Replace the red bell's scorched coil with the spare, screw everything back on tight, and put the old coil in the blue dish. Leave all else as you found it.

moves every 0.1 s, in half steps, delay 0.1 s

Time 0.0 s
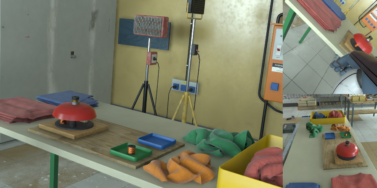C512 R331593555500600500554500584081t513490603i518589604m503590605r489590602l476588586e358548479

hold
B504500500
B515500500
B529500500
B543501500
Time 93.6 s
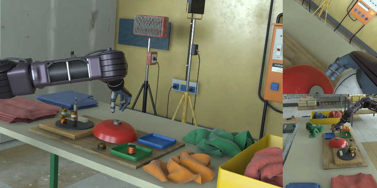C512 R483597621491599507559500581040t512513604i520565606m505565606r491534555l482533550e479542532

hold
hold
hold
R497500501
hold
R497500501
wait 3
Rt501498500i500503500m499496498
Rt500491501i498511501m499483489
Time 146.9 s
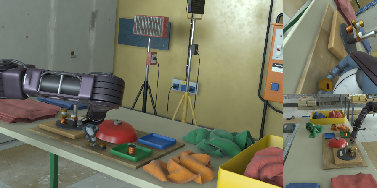C512 R462623590522596516445499583010t514524604i513555605m506538553r492536547l482535543e479556504

hold
hold
Rt501510497i501490497
Rt500504499i500497499
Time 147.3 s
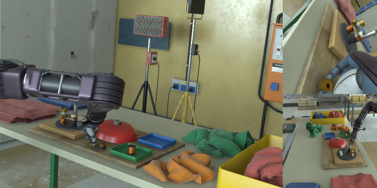C512 R462624590522596516445499583011t513524604i513555605m506538553r492536547l482535543e479556505

Rt500499500i500501500
Rt500497500i500503500
Rt500495500i500505500
Rt500493500i500506500m500499504r500500501l500498502
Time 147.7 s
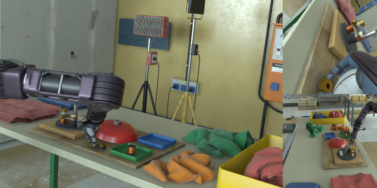C512 R462624590522596516445499583014t513521604i513558605m506538553r492536547l482535543e479556505

Rt500495500i500504500m500500505r500498505l500499502
Rr500499504l500499504
Rm499500505
R498498499r500498503l501498503
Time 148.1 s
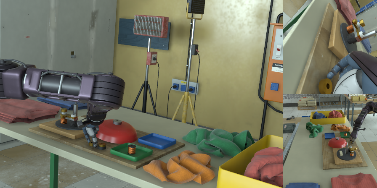C512 R462624590522596516445499583022t513516604i513562605m506538558r492535551l482534546e479556505

R498494499m500499504r500498503l501499503
R497486501
R496478503500504500500
R490472515498522504500r500501501l500500501
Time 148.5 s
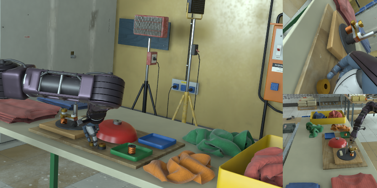C512 R462622590522596516445499583021t513516604i513563605m506537562r492533554l482533549e479556504

R478466532496542507500
R467462553496560512500
R459460569497570514500r500500501
R453458575499580518500
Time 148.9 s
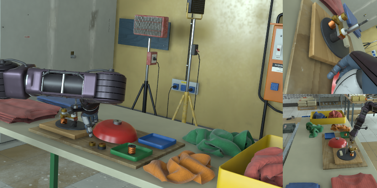C512 R457615597520598506474499597021t513516604i513562605m506537562r492534555l482533550e480554510

R452458576504586518500
R450460575507588517500e486486631
R450464575508586518500e473464635
R452468572510582515500e455446635
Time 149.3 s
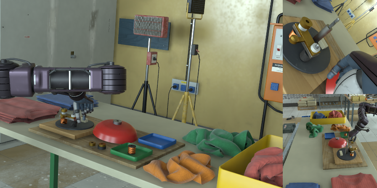C512 R447607613509600500533497594021t513516604i513563605m506537562r492533555l482533550e479553535

R455472567511578513500e441428623
R463482553510570510500e433422603
R474490536510556507500e437430575
R486496517507534504500e459458542
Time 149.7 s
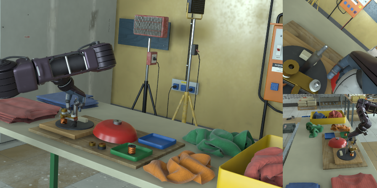C512 R439602625501600505576496564021t513516604i513563605m506537562r492533556l482533550e468539560

hold
hold
R498500499
R497502501t500504500i500496500
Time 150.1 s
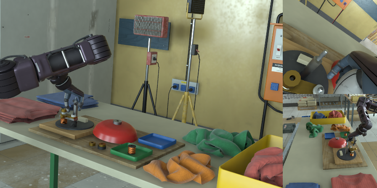C512 R438602627500600507582496556021t513516604i513563605m506537562r492533556l482533550e463534566

R497512501e495496504
R498524499t500504500e487492511
R498526499t500504500i500496500e487492511
R497520501e490496510
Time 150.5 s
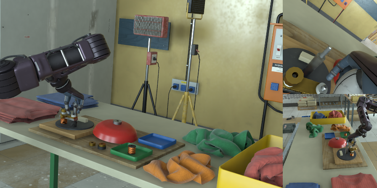C512 R438606627500600507582496557015t513520604i513558605m506537562r492533556l482533550e462533567

R497510501t500503500i500496500
R498504499t500503500i500496500
Rt500504500i500496500
Ri500496500
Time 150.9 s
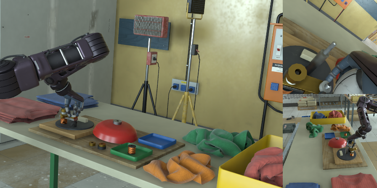C512 R438608627500600507582496557010t513522604i513554605m506537562r492533556l482533550e461533568

Rt500504500i500496500
Rt499505500i500495500
Rt500504499i500496499
Rt501510497i502491497m500500498r500500498l500500498
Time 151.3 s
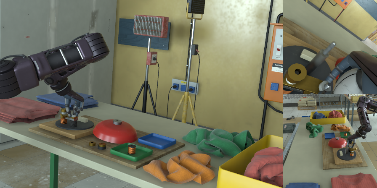C512 R438607627500600507582496557008t513524605i513552606m506537562r492533556l482533550e461533568

Rt502515495i503486494m500500497
Rr500500497l501500498
R497498501t501515495i502485494m500500497l501501498
R497488501m500500497r500500498e491480500
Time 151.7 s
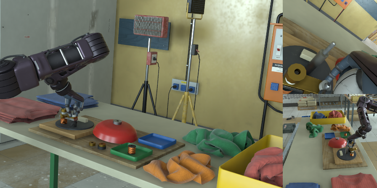C512 R438607627500600507582496557006t513526604i514551605m506537559r492533553l483533548e461533568

R497474501r500500498l500500498e483460498
R496464500e480450496
R497464496t502515495m500500497r500500498l500500498e479452493
R506478485e495468484
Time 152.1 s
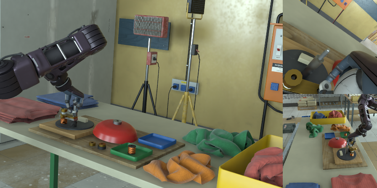C512 R438602627500600507582496557006t513526604i513551605m506537557r492533551l482533546e458526567

R518494471r500500498l500500498e512488473
R533510452m500501498l500501498
R542524434498500499500
R549534422r499501499
